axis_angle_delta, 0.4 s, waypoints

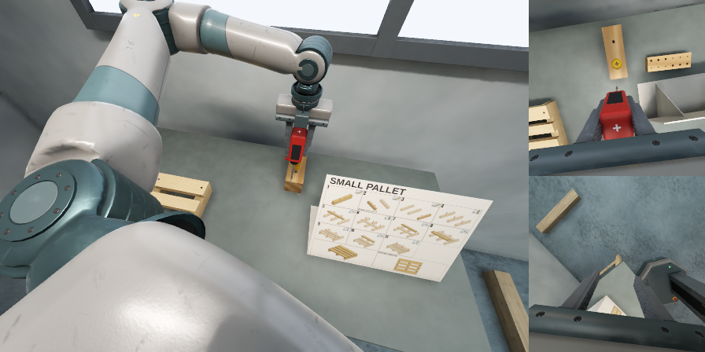R 418 -543 342, 0 1 -100, -91 41 0, 73. L 512 227 276, 1 0 -100, 41 -91 0, 42. Base. Head 37 54. Camera 113 43 731, 47 36 -81, 61 -80 0

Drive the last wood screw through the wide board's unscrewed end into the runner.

right position: 0.0 0.0 0.1; rotation: -0.97 -0.23 0.01 0.1
left position: -10.4 13.7 0.1; rotation: 0.31 0.95 0.10 0.4; gripper: 3.2
base: 0.0 0.0 0.0
